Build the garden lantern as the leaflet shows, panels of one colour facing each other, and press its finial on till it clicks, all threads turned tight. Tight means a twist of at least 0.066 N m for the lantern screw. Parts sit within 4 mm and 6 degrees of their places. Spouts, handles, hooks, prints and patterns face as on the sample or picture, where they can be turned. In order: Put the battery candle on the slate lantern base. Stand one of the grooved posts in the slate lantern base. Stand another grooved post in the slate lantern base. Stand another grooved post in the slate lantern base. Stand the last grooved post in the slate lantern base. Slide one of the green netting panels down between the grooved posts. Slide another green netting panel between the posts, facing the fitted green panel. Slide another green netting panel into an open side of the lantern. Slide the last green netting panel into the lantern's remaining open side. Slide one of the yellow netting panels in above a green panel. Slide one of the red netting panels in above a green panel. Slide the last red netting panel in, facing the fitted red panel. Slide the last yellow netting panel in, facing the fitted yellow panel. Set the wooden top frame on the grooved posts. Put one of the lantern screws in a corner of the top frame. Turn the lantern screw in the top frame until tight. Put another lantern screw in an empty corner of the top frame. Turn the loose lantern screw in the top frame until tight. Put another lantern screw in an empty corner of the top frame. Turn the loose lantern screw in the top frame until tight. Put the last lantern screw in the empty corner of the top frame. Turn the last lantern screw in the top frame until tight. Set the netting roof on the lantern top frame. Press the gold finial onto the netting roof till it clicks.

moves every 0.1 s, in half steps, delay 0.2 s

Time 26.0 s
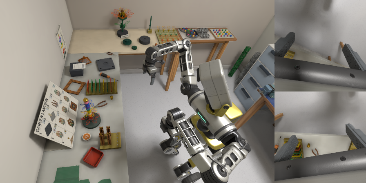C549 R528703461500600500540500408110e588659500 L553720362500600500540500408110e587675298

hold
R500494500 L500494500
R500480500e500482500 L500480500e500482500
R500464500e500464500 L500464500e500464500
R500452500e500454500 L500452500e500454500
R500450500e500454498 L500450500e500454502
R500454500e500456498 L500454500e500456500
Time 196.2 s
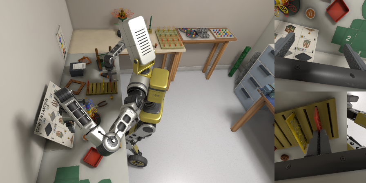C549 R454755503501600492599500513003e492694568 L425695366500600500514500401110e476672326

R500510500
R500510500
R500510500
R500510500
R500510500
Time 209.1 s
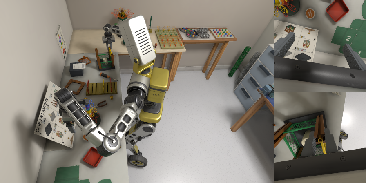C549 R442741599500600501594500533020e510687575 L425695365500600500514500401110e477672326

hold
hold
R502502500498500498514
hold
hold
hold
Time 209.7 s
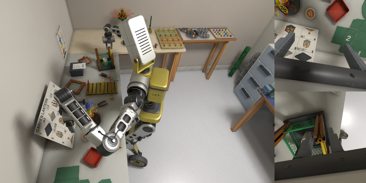C549 R442742599500600500594500533034e510687575 L425695366500600500514500401110e477672326

hold
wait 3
R498500500
hold
R498500500
hold
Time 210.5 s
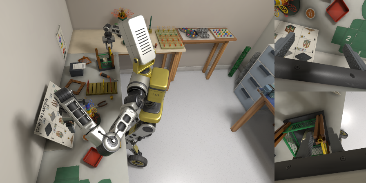C549 R442742598500600500594500533034e510687575 L425695366500600500514500401110e477672326

hold
R500478500
R498454498
R482438492
R462434486
R433452476
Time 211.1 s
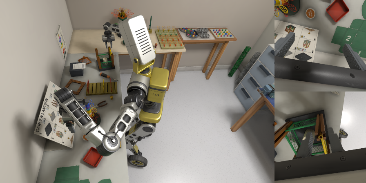C549 R441735598500600500594500533034e508685575 L425695366500600500514500401110e477672326

R411478469
R402498465e401488451
R408508468e405488444
R429516477502498502500
R455524484
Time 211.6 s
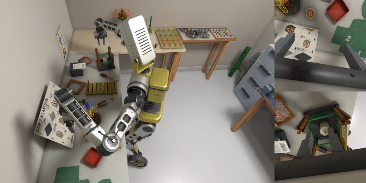C549 R420727591501600499594500533034e484682564 L425695366500600500514500401110e476672326

R480520494
R494508499
hold
hold
R498512502500502500500
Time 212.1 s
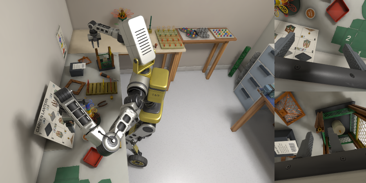C549 R412731588500600500594500534034e478682559 L425695366500600500514500401110e476672326

R498526502
R498532502
R500534502
R500532500
R500530500
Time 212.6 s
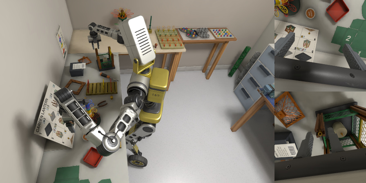C549 R412737588500600500594500533034e477685559 L425695366500600500514500401110e476672326

R500518500
hold
hold
hold
R500500500500502500476
hold
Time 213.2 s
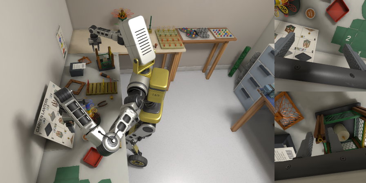C549 R412741588500600500594500533034e478687559 L425695366500600500514500401110e476672326

R500500500500500500500
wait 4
R504502499
R506504499500498500500
R504508499
R502512500
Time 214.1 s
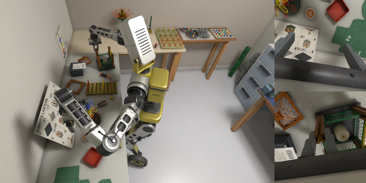C549 R412741588499600501594500533020e479688560 L425695366500600500514500401110e476672326

R502516500
R502520502
R502524502
R502526502
hold
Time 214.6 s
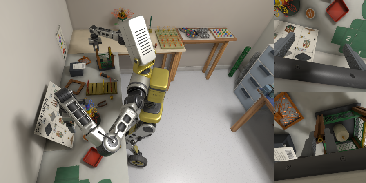C549 R412741588499600501594501533020e479688560 L425695365499600501514501401110e476672326

hold
R500520500
R500514500
R500508500
R502504500
R502502500
hold
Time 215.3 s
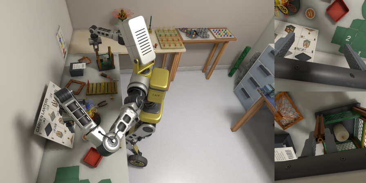C549 R412741588500600501594500534020e479688560 L425695366500600500514500401110e476672326

hold
R502502500498500498514
hold
R500500500500500500500
hold
hold
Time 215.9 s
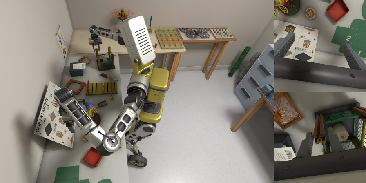C549 R412741588500600500594500533034e479688560 L425695366500600500514500401110e476672326

hold
R500478500
R501454496
R506436480
R511432458e527468520
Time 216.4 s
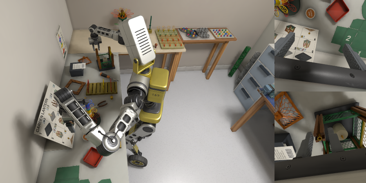C549 R412737588500600500594500533034e479686560 L425695366500600500514500401110e476672326

R519446432
R526468410
R529490401
R527508403498502498500
R521526430
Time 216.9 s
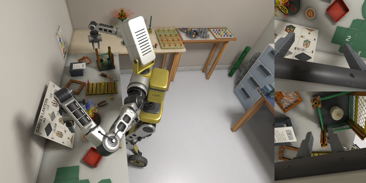C549 R418725569500600501594500534034e489682567 L425695366500600500514500401110e476672326

R511534460
R504526483
R501510496
hold
hold
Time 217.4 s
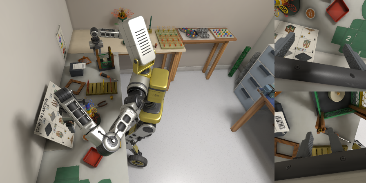C549 R421730559500600500595500533034e492685569 L425695366500600500514500401110e476672326

R500514500
R500528500500498502500
R500534500
R500534500
R500532500
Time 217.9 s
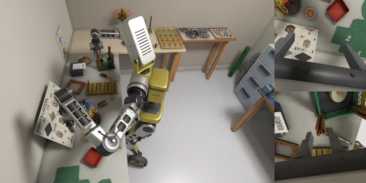C549 R421735559499600500594501533034e493687569 L425695366500600500514500401110e476672326

R500530500
R500518500e498498500
hold
hold
hold
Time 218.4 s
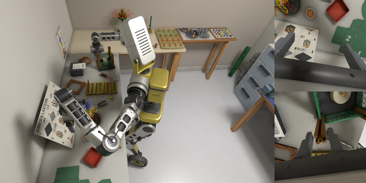C549 R421741558499600500594501534034e493688569 L425695366500600500514500401110e476672326

R500500500500500500476
hold
hold
hold
hold
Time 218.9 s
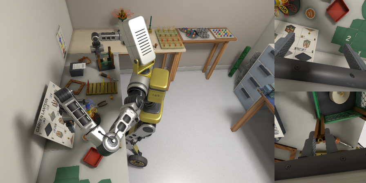C549 R421741559500600500594500533020e493688569 L425695366500600500514500401110e476672326

hold
R500502500
R504502501
R507504503
R505508503
R502512502
R502518502
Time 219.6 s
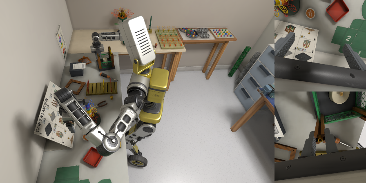C549 R422741559499600500594501534020e494688570 L425695365500600500514500401110e476672326

R502522502
R502526502
R500528502
R500530502
hold
hold
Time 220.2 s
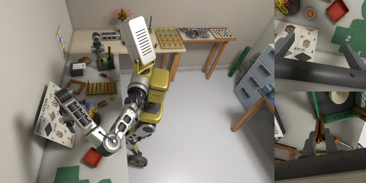C549 R422741559499600500594501534020e494688570 L426695365499600501514501401110e476672326

R500524502
R500516502
R500510502
R500504502
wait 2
R502504502500500500514
hold
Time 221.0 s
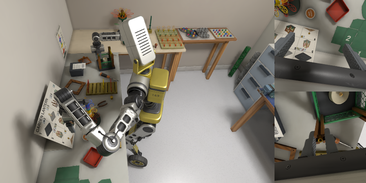C549 R422741559499600500594501534020e494688570 L425695365500600500514500401110e476672326

R500502500
hold
hold
hold
R500478502500500500494
R503456497
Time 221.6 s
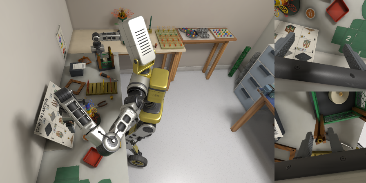C549 R422741559499600500594501534034e494688570 L425695366500600500514500401110e476672326

R513450476500502500500
R526458453500506500500
R539482429500508500500
R548506413500510500500
R551522408500510498500
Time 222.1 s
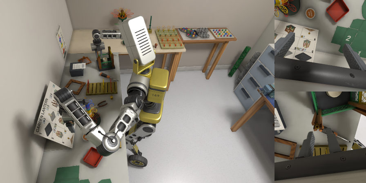C549 R426731552499600500595501531028e497685571 L425695366500600500514500401110e476672326

R551528408500510498500e505504503
R551530408500510498500e498502500
R551530408500510498500
R549534411498510498500
R549538411498510500500
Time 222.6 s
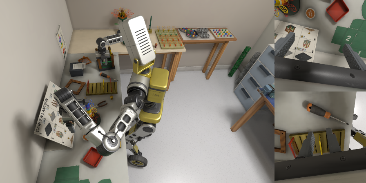C549 R440737527499600501598500522028e497687571 L425695366500600500514500401110e476672326

R546544416500508500500
R542546423500508498500
R530546444
R519540467498504500500
R509524486
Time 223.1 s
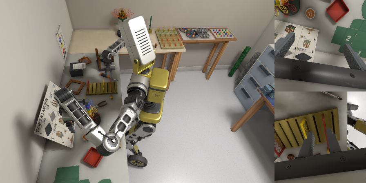C549 R453750504500600500599500514028e489693567 L425695365500600500514500401110e476672326

hold
R500502500
hold
R500502502
R500514502
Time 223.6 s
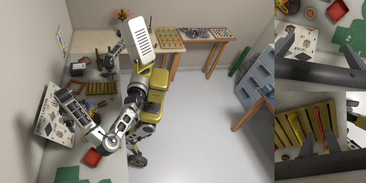C549 R454753502500600500599500513028e489695566 L425695366500600500514500401110e476672326

R500530500
R500538500
R500534500e497506497
R500520500e497502497
hold
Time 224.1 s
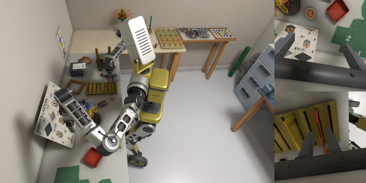C549 R455761502500600500599500513028e489697566 L425695366500600500514500401110e476672326

hold
hold
R500500500500500500472
hold
hold
hold
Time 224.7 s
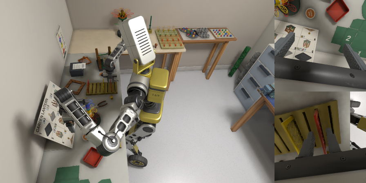C549 R454761502500600500599500513004e489697566 L425695366500600500514500401110e476672326

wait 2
R500482500
R500462500
R499450504500502500500
R498448511500506500500
R494442526500518500500
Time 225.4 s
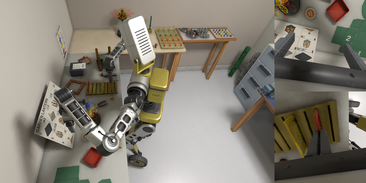C549 R454756502499600500599501513003e489695566 L425695366500600500514500401110e476672326

R490438545500528498500
R487442558500534498500
R487448560498538500500
R485452561498538500500
R487456560500538500500
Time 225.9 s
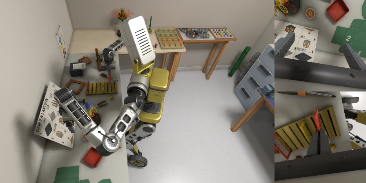C549 R452740513500600499600500490003e498688571 L425695366500600500514500401110e476672326

R486458563500538500500
R486460563500538500500
R486460563500538500500
R487462560500538500500
R487462560500538502500
